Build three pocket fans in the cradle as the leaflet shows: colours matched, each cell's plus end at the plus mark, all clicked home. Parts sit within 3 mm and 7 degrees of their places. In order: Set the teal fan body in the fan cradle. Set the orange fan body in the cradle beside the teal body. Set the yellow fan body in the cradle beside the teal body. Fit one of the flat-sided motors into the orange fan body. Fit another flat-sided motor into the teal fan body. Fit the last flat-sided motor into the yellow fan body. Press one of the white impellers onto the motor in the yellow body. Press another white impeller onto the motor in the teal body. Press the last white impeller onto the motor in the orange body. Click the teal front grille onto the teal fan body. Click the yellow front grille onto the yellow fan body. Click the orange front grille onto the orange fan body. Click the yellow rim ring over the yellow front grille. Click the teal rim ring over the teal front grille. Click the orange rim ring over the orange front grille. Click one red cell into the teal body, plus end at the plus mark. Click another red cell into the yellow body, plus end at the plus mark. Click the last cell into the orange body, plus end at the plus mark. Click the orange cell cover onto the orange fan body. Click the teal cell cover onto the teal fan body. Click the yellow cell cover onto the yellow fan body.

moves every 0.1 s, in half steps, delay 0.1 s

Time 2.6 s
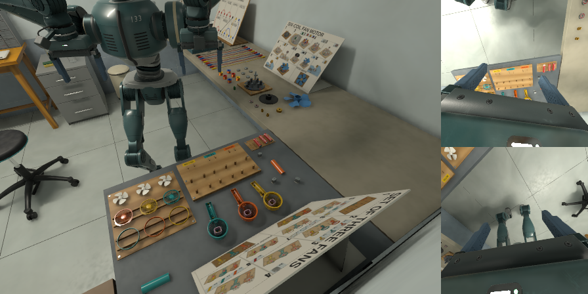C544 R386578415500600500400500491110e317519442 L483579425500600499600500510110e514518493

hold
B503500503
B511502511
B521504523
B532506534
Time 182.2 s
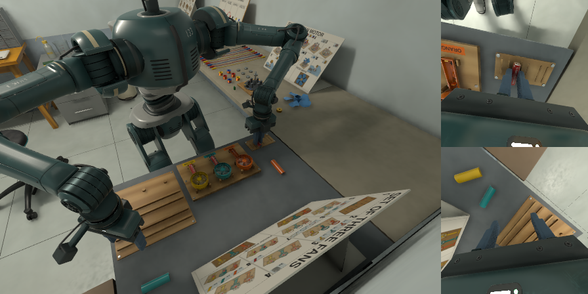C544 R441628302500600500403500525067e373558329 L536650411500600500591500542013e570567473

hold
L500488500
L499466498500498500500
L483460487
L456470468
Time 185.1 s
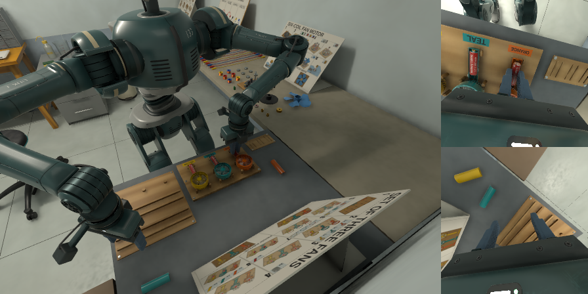C544 R441628302500600500403500525067e373559329 L511645394496600508589500546012e562569442

L501504497494500496500
L500502500490500495500
L501502502490498495500
L501504502491498497500
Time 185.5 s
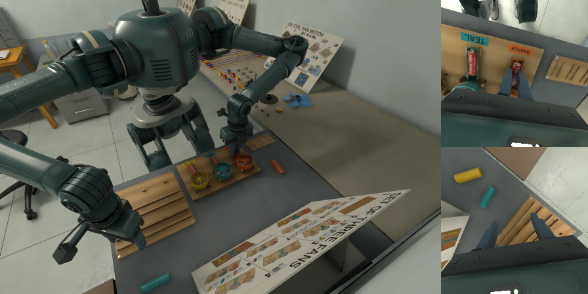C544 R441628302500600500403500525067e373559329 L511645393499600503589500546012e563568443

L500506500
hold
L500502500
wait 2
L500502500500500500510
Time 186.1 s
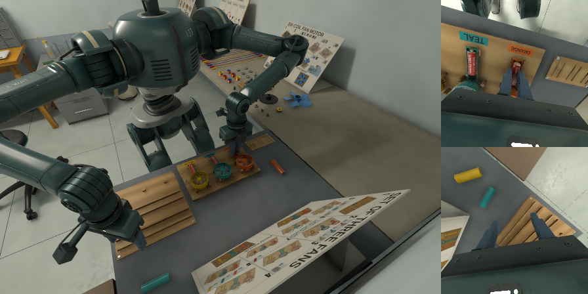C544 R441628302500600500403500525067e373559329 L511646394500600500589500546012e563569444

L500502500500500500506
hold
hold
L500494500
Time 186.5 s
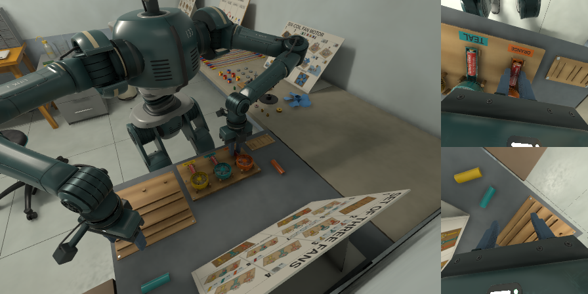C544 R441628302500600500403500525067e373559329 L511646394500600500589500546018e563569444

L500486500
L500484500
L500490500
L500494500
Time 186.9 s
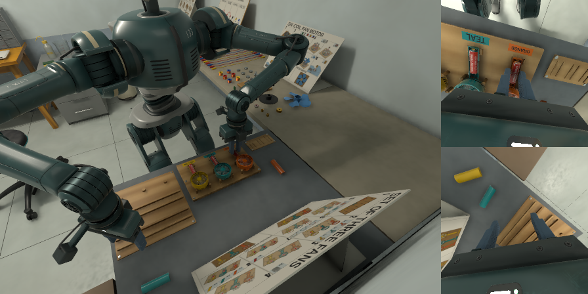C544 R441628302500600500403500525067e373559329 L511644394500600500589500546018e563568444

hold
hold
hold
L500502500500500500490
hold
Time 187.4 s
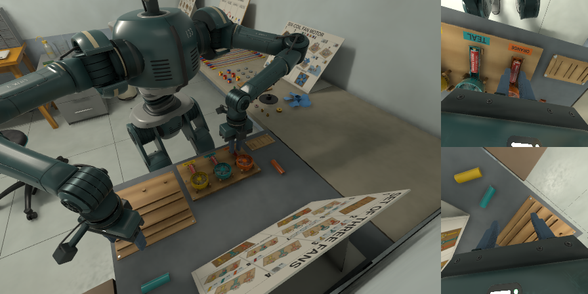C544 R441628302500600500403500525067e373559329 L511643394500600500589500546018e563567444

hold
hold
L500502500
L500508500
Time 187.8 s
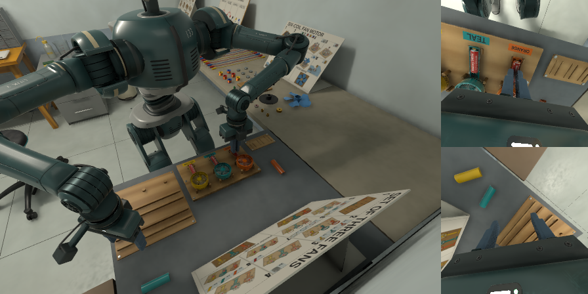C544 R441628302500600500403500525067e373559329 L511643394500600500589500546007e563567444

L500512500
L500514500
L500514500
L500510500
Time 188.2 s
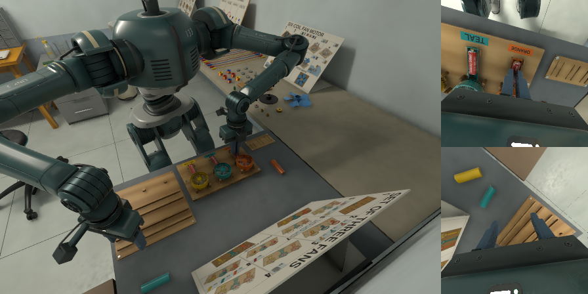C544 R441628302500600500403500525067e373559329 L511646394500600500589500546007e563568444

L500508500
hold
L500504500
L500496500
L500490500
L500486500
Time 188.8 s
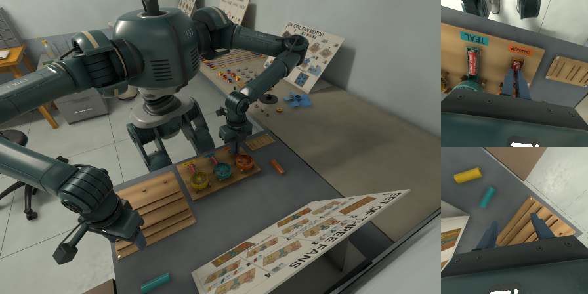C544 R441628302500600500403500525067e373559329 L511645393500600500589500546007e563568444

L500488500
hold
L500498500
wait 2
L515486495500502500522
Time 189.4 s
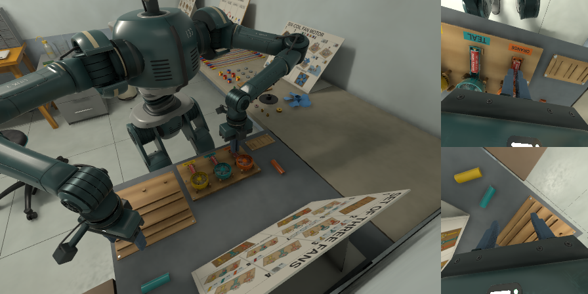C544 R441628302500600500403500525067e373559329 L511643394500600500589500546007e563567444

L534476489500504500500
L556478479
L573486474500502500500
L585492470500502500500
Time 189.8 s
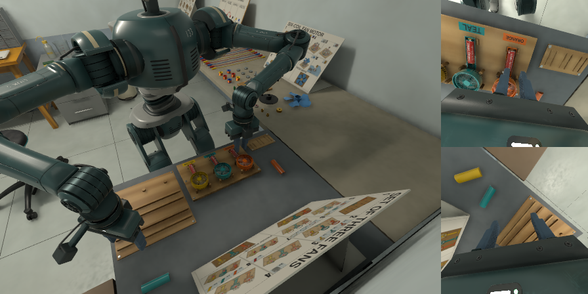C544 R441628302500600500403500525067e373559329 L520639390500600500590500545029e565564449

L590498468500502500500
L592504467500504500500
L590512468e501502504
L576520475499502498500e499504498
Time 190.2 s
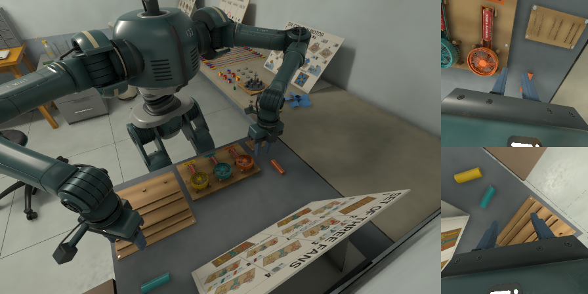C544 R441628302500600500403500525067e373559329 L540639384499600500591501542029e566564451

L557526481499502498500
L532526489
L515524493499502498500
L505516496
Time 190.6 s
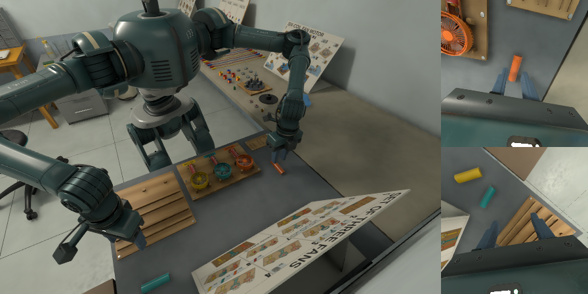C544 R441628302500600500403500525067e373559329 L550644380500600501591500541029e566566451

L500506500500502500500
L501502502
hold
hold
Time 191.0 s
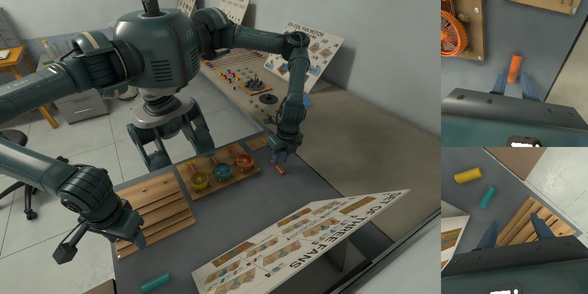C544 R441628302500600500403500525067e373559329 L551646380500600500592500540029e566567450

hold
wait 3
L499510498
L499518496
L499522498
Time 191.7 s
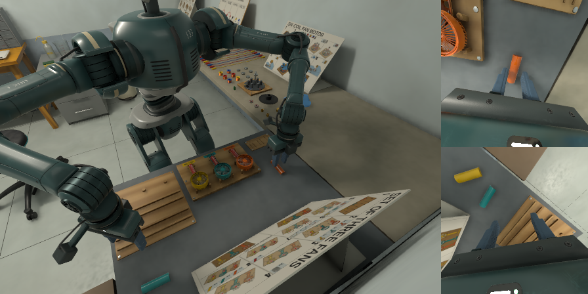C544 R441628302500600500403500525067e373559329 L551648380500600501592500540029e565569449

L500520500
L500516500
L500512500
L500508500
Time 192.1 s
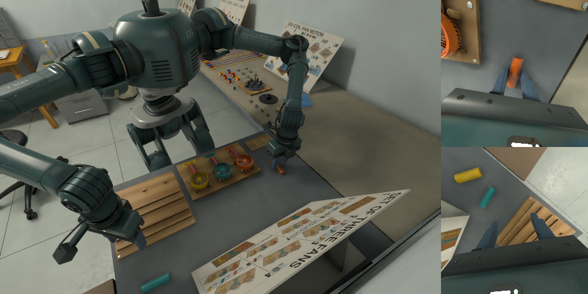C544 R441628302500600500403500525067e373559329 L551651380500600500592500540029e565570449

hold
hold
hold
L500500500500500500471
hold
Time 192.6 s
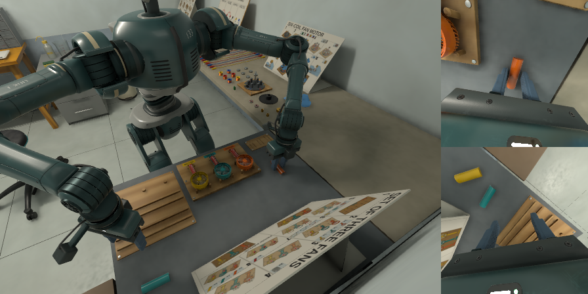C544 R441628302500600500403500525067e373559329 L551652380500600500592500540027e565571449

hold
hold
hold
hold
L500486500
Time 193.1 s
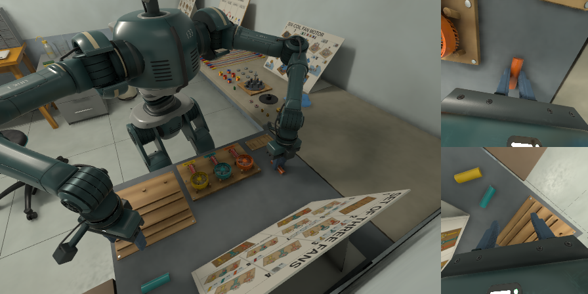C544 R441628302500600500403500525067e373559329 L551652380500600500592500540019e565571449

L500462500
L485444505
L458438514
L434444524500498500500
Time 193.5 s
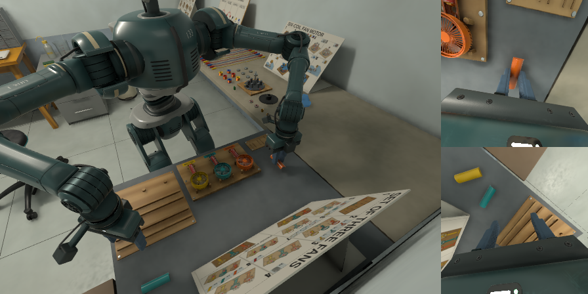C544 R441628302500600500403500525067e373559329 L547641381500600500592500540019e566565451

L415456530500496500500
Re500500500 L404466536500496500500e498476494
L401472537503496501500
L400480535503496501500
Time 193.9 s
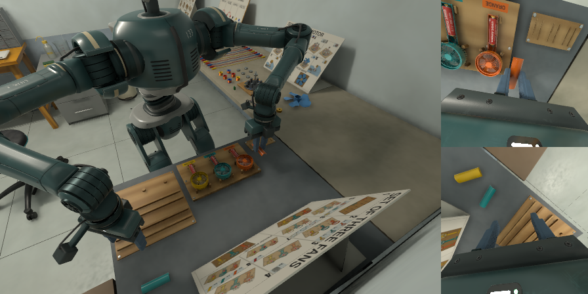C544 R441628302500600500403500525067e373559329 L530634387501600499590500543019e566561451

L400490535
L425512527500496500500
L465544514
L491558503501498502500
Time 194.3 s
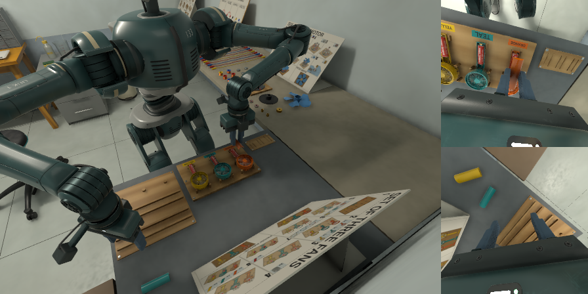C544 R440628302500600500403500525067e373559329 L511634393501600500589499545019e564561445

L500544500
L500524500
L500512500
hold
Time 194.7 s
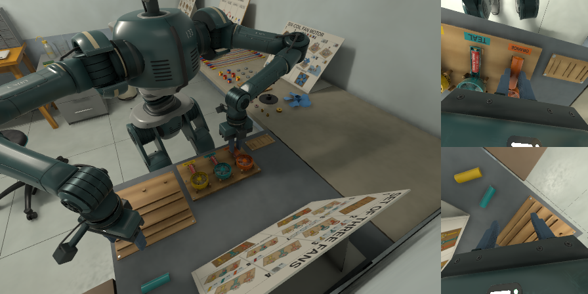C544 R441628302500600500403500525067e373559329 L511643394500600500589500546019e563567444

hold
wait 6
L501506496
L503512495
L503514495
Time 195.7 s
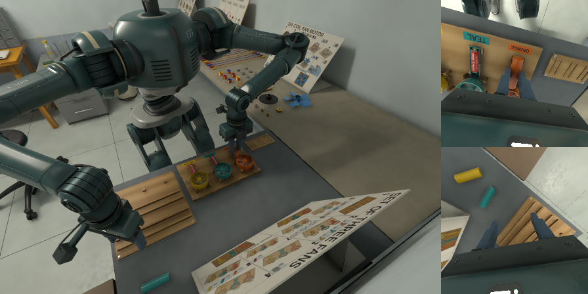C544 R441628302500600500403500525067e373559329 L511643393500600500589500546019e563567443

L501514497
L502514499
L500512500
L500510500
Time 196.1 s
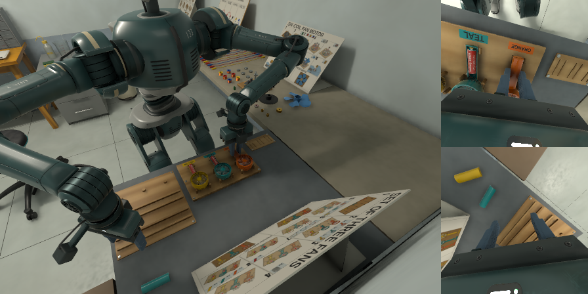C544 R441628302500600500403500525067e373559329 L512646393500600500589500546019e563569443

L500514500
L500516500
L500518500
hold
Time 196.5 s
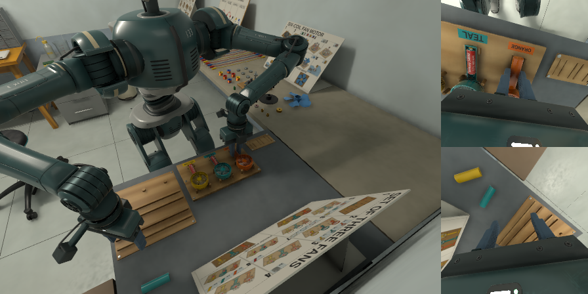C544 R440628302500600500403500525067e373559329 L511646393501600500589500546019e563569443

hold
L500512500
L500506500
L500502500
L500500500
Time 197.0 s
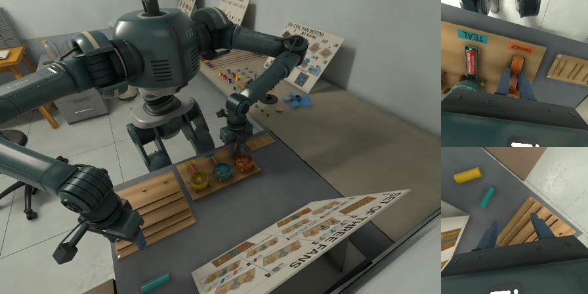C544 R441628302500600500403500525067e373559329 L511646393500600500589500546019e563569443

L501500502
L501500504
hold
hold
hold
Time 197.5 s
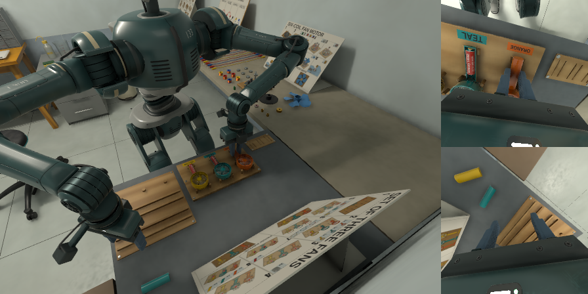C544 R441628302500600500403500525067e373559329 L512646393500600500589500546019e563569443

R500500500500500500462 L500500500500500500510
hold
hold
hold
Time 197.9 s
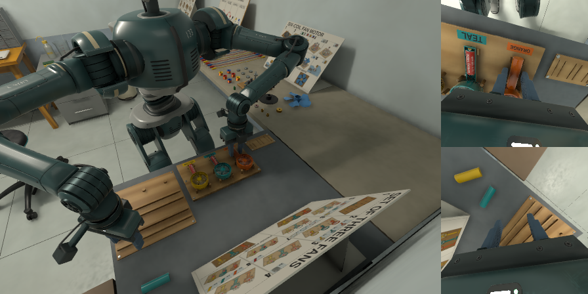C544 R441628302500600500403500525048e373559329 L512646393500600500589500546029e563569443

hold
hold
hold
hold
R506506494500506500500 L500488500
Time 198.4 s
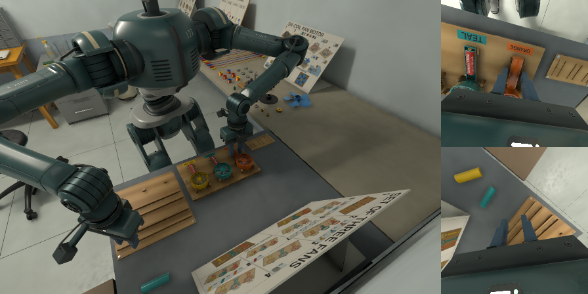C544 R441628302500600500403500525029e373559329 L512646393500600500589500546029e563569443

R517512482500518500500 L501464502e503474503
R528518470500534500500 L517450513e512464523
R537524460500548500500 L543454534e526468559
R542530456500554500500 L566462552e529474587
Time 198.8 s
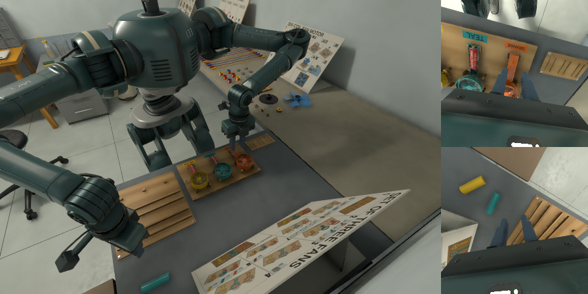C544 R445631297500600501410499543029e377559327 L514639395500600500589500546029e564564446

R546536455499556498500 L577466561e526478605
R539540460497558499500 L580468564e521478615
R528544472498556501500 L580470564
R517538482499550498500 L583474565
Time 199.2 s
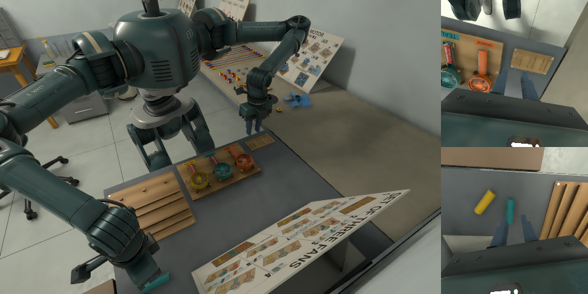C544 R454639288500600500436500577029e390562323 L531631409500600500589500546029e570559468

R506530492499540498500 L581476566
R501516497500526500500 L575476561
R500508500 L566482552
R500504500498502501500 L553492539
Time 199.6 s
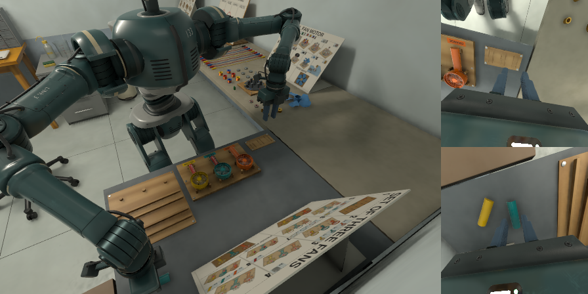C544 R456645287500600501458499591029e395564322 L550625424500600500589500546029e567558497

L536500526
R500500500499500498500 L520502515
L508502506
hold
